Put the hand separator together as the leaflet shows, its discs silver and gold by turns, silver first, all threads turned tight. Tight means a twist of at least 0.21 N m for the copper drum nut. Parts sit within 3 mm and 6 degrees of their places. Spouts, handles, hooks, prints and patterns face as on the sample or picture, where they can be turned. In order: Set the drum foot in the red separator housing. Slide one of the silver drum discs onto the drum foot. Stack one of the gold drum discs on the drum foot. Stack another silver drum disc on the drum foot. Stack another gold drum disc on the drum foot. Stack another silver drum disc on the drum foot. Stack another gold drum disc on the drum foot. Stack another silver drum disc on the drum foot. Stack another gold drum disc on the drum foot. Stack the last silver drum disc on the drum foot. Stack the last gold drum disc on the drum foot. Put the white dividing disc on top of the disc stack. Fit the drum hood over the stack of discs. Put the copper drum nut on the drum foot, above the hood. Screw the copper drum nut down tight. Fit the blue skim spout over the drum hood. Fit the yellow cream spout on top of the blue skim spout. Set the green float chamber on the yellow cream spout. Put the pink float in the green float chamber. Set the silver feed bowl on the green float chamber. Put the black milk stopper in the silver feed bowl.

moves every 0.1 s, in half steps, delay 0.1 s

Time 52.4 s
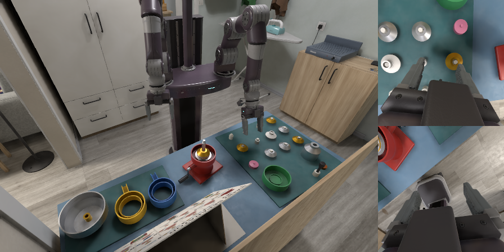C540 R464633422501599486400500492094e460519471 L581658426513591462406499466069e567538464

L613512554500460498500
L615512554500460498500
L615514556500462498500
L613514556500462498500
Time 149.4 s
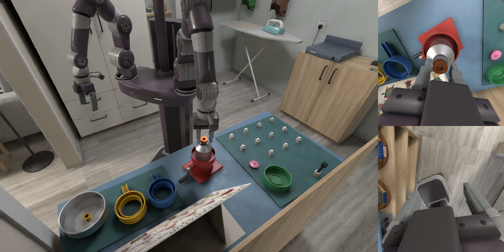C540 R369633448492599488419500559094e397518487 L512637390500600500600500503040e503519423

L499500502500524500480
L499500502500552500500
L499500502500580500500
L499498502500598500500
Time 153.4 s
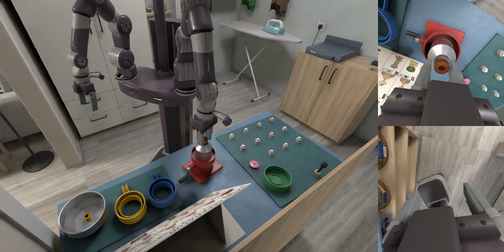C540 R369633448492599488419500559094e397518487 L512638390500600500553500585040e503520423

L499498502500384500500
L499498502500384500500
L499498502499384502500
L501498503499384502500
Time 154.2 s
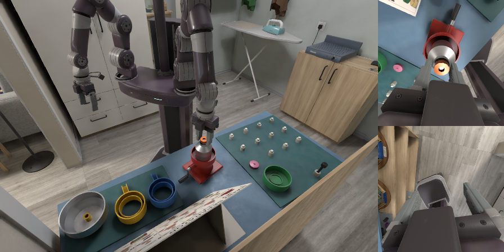C540 R369633448492599488419500559094e397518487 L512638390500600500411500545040e503520424

L499498502499384502500
L499498502500384500500
L499498502500384500500
L499498502499384502500
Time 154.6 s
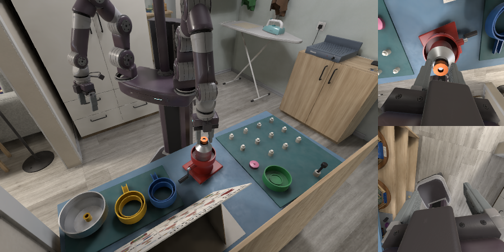C540 R369633448492599488419500559094e397518487 L511638390501600500407501464040e503520424

L502498501499384502500e503496495
L502498501499384502500
L499500502500386500500
L499500502500386500500
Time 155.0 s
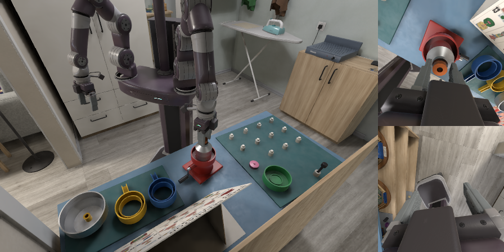C540 R369633448492599488419500559094e396518486 L512638390500600500463500407040e503520423

L499498502499384502500
L501498503499384502500
L501498503500384500500
L499498502500384500500
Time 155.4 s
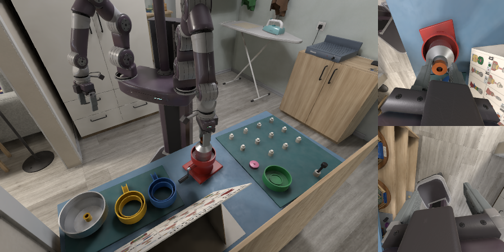C540 R369633448492599488419500559094e396518486 L512638390500600501553500415040e503520423

L497498501500384500500
L500498500497384501500
L500498500498392499500
L501498503500430500500
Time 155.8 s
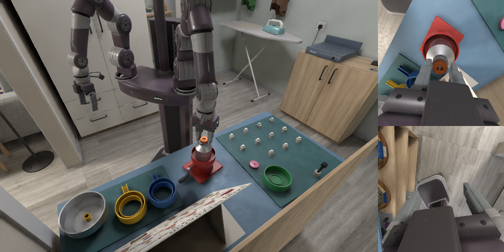C540 R369633448492599488419500559094e396518486 L512638389500600500595500470040e503520423

hold
hold
hold
L499498502500524500480
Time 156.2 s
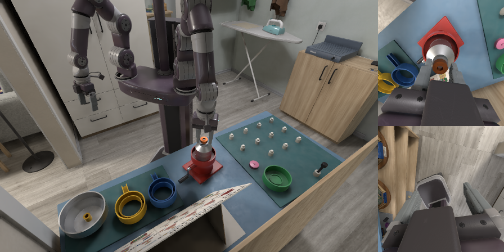C540 R369633448492599488419500559094e396518486 L512638390500600500598500481040e503520423

L499498502500550500500
L499500502500580500500
L500500500500602500500
L502500501500614500500
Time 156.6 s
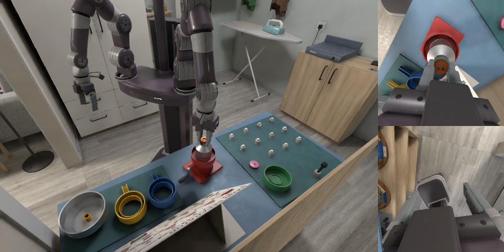C540 R369633448492599488419500559094e396518486 L511638390500600500569501428029e503520423

L502500501500616500500
L502500501499616497500
L502500501499616497500
L503500499499616497500
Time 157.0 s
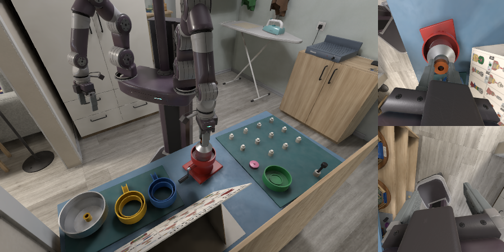C540 R369633448492599488419500559094e396518486 L511638390500600500493500400029e503520424

L503500499501616498500
L503500499499616497500
L503500499498616499500
L503500499498616499500
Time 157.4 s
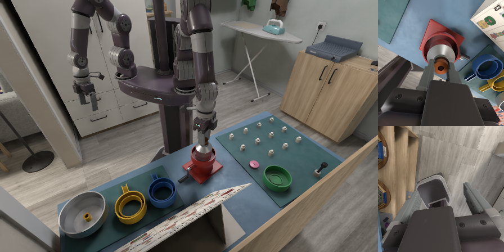C540 R369633448492599488419500559094e396518486 L511638390499600500422500438029e503520424

L504500498499616497500
L502500497499616497500
L502500497499616497500
L501500498499616497500
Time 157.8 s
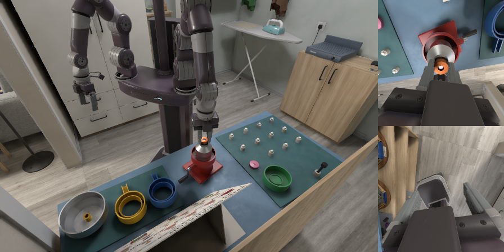C540 R369633448492599488419500559094e396518486 L511638390499600501400499506029e503520424

L501500498499616497500
L502500497499616497500
L502500497498616499500
L501500498497616498500
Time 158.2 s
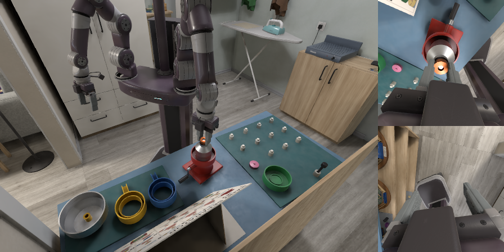C540 R369633448492599488419500559094e396518486 L511638390499600501437498577029e503521423

L501500498497616498500
L501500498497616498500
L501500498497616498500
L501500498497616498500
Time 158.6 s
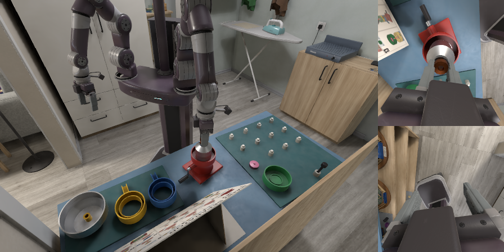C540 R369633448492599488419500559094e396518486 L511638390499600501525499597029e503521424

L501500498497616498500
L501500498498616499500
L501500498498608499500
L501500498498570499500
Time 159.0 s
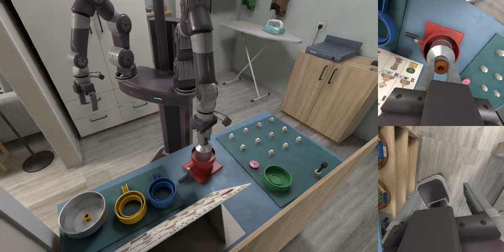C540 R369633448492599488419500559094e396518486 L511638390500600501582500558029e503521424

hold
hold
hold
L500498500497476501511
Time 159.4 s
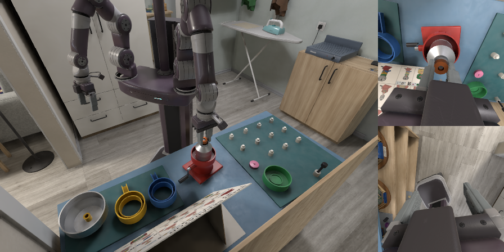C540 R369633448492599488419500559094e396518486 L511638390500600501588500547029e503521424

L500498500497450501500
L500500500498420499500
L499500502500398500500
L499498502500386500500
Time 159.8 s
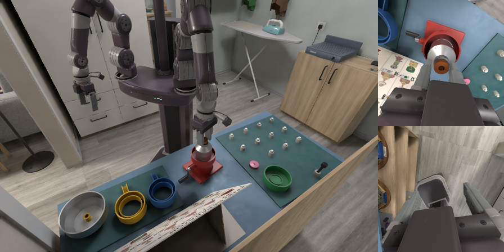C540 R369633448492599488419500559094e396518486 L511638390500600500544500590040e503521424

Re502500501 L501498503500384500500e501496494
L501498503500384500500
L501498503500384500500
L499500502500384500500
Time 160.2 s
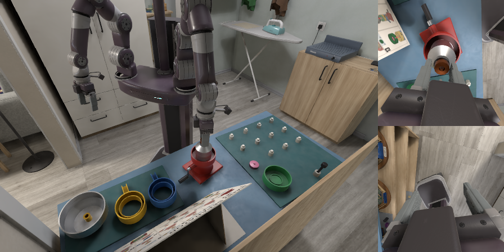C540 R369633448492599488419500559094e396518486 L512638390500600500463500593040e503520423

L499498502499384502500
L499498502499384502500
L499498502500384500500
L499500502500386500500
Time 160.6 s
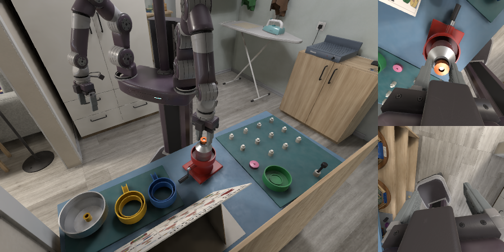C540 R369633448492599488419500559094e396518486 L511638390500600500411500545040e503520423

L500500500500386500500
L502498501499384502500
L501498503499384502500
L501498503499384502500
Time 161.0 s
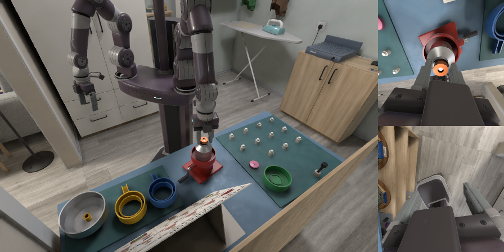C540 R369633448492599488419500559094e396518486 L512638390500600500406500465040e503520423

L499498502500384500500
L500498500500384500500
L500498500500384500500
L499498502499384502500
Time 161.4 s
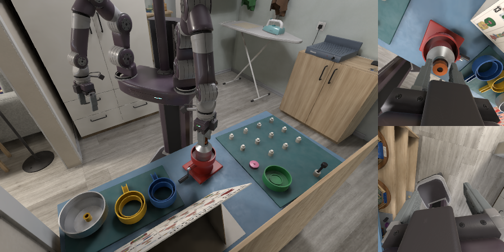C540 R369633448492599488419500559094e396518486 L512638390500600501463501407040e503520423

L499498502499384502500
L499498502500386500500
L499498502500386500500
L499500502498384499500
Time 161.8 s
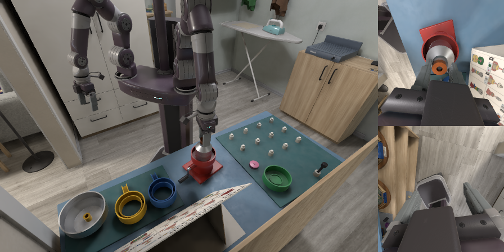C540 R369633448492599488419500559094e396518486 L512638390500600500552500415040e503520424

L499500502497384501500
L499498502499384502500
L501498503500392500500
L502498501500430500500
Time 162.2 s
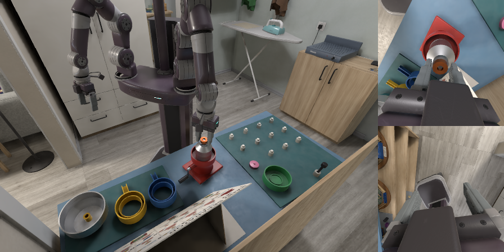C540 R369633448492599488419500559094e396518486 L512638390500600500595500470040e503520424

hold
L499498502500496500500
hold
hold
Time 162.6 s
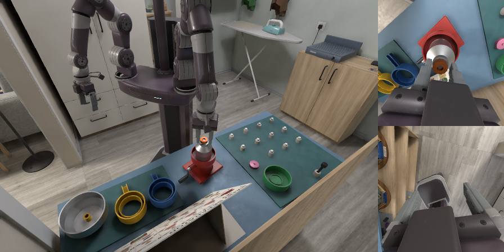C540 R369633448492599488419500559094e396518486 L511638390500600500598500482040e503520424

L500498500500524500480
L500500500500550500500
L499500502500580500500
L501500503500602500500
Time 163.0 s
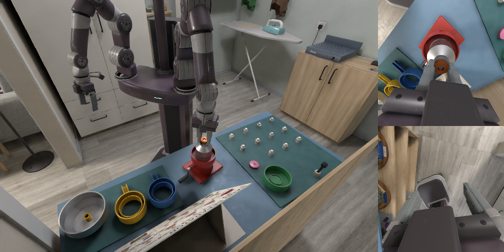C540 R369633448492599488419500559094e396518486 L511638390500600500587500451029e503521424

L502500501500614500500
L502500501501616498500
L502500501499616497500
L503500499499616497500
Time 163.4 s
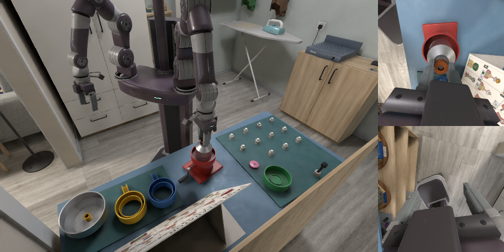C540 R369633448492599488419500559094e396518486 L511638390500600500514500401029e503521424

L503500499501616498500
L503500499499616497500
L503500499498616499500
L504500498498616499500
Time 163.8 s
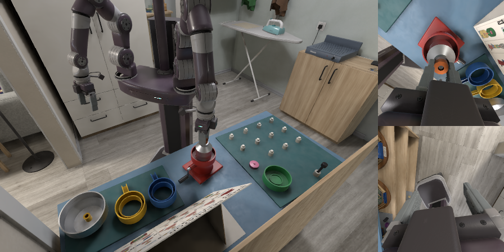C540 R369633448492599488419500559094e396518486 L511638390499600500445500417029e503521424

L504500498499616497500
L504500498499616497500
L502500497499616497500
L502500497499616497500
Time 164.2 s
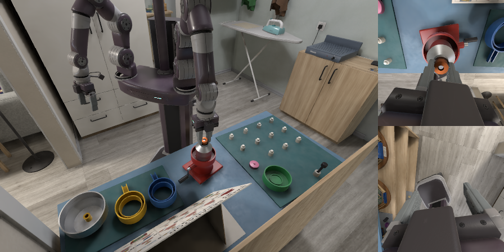C540 R369633448492599488419500559094e396518486 L511638390499600501401499485029e503521424

L502500497499616497500
L502500497498616499500
L502500497498616499500
L501500498497616498500
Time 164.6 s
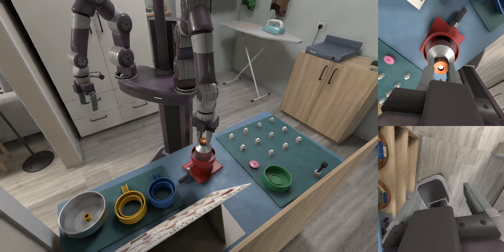C540 R369633448492599488419500559094e396518486 L511638390499600501422498563029e503521424

L501500498497616498500
L501500498497616498500
L502500497497616498500
L501500498497616498500
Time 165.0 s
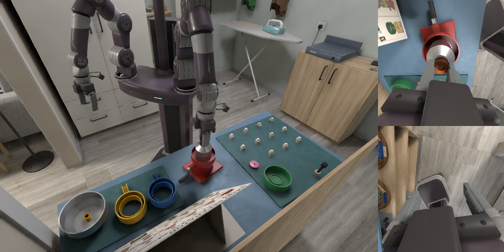C540 R369633448492599488419500559094e396518486 L511638390499600501494499600029e503521424

L501500498497616498500
L501500498497616498500
L501500498498616499500
L501500498498608499500
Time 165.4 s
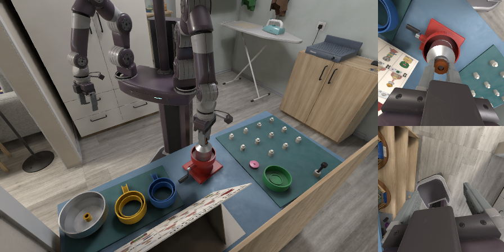C540 R369633448492599488419500559094e396518486 L511638390499600501576500565029e503521424

L501500498498570499500
hold
hold
hold
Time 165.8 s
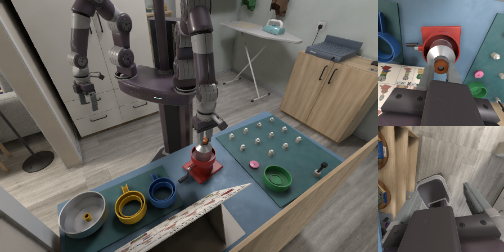C540 R369633448492599488419500559094e396518486 L512638390500600501588500547029e503521424

L500498500498476499511
L500498500498450499500
L499500502498420499500
L499500502497398501500
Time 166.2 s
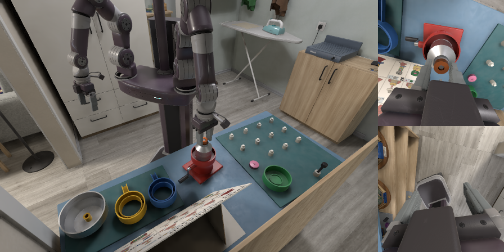C540 R369633448492599488419500559094e396518486 L512639390500600500568500573040e503521424

L499498502499386502500
L501498503500384500500
L502498501500384500500
L500498500500384500500
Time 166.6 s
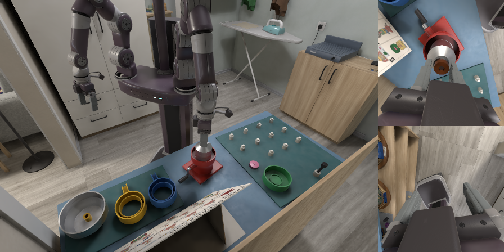C540 R369633448492599488419500559094e396518486 L512638390500600500483500598040e503521424

L499498502499384502500
L499500502499386502500
L499500502500386500500
L499498502500384500500
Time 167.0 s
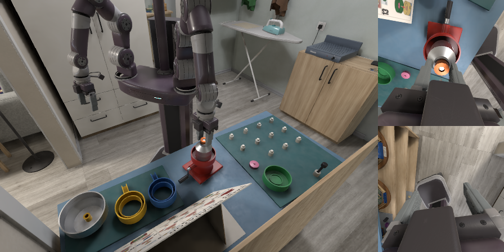C540 R369633448492599488419500559094e396518486 L512639390500600500422500563040e503521424

L499498502500384500500
L502498501499384502500
L502498501499384502500
L499498502499384502500
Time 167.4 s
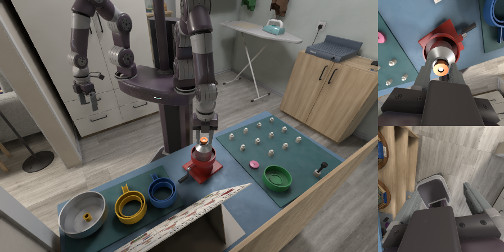C540 R369633448492599488419500559094e396518486 L512638390500600500401500484040e503521424

L499498502500384500500
L499498502500384500500
L499500502499386502500
L499500502499386502500
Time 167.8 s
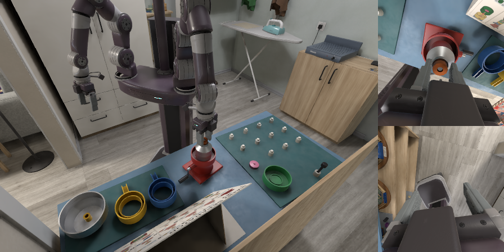C540 R369633448492599488419500559094e396518486 L511639390500600500445500417040e502521424

L502498501499384502500
L502498501500384500500
L499498502500384500500
L499498502500384500500
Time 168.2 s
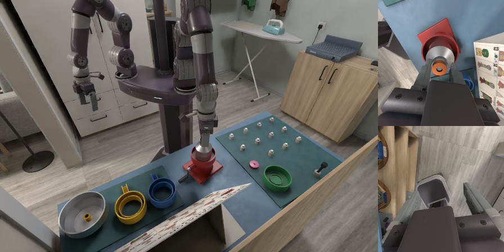C540 R369633448492599488419500559094e396518486 L512639390500600500534500406040e503521424

L499498502499384502500
L499498502499384502500
L499500502500384500500
L499500502500392500500
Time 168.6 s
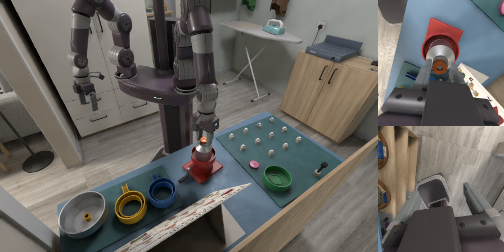C540 R369633448492599488419500559094e396518486 L512639390500600500588500453040e503521425

L499498502500432500500
L502498501500474500500
hold
L499498502498500499500
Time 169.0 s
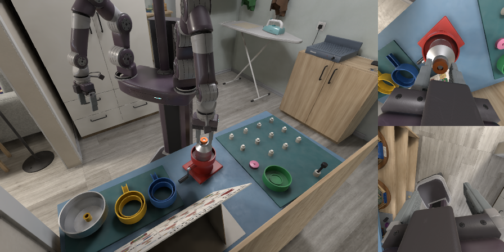C540 R369633448492599488419500559094e396518486 L512639390500600501598500481040e503522424

L499498502
L499498502500500500500
hold
hold
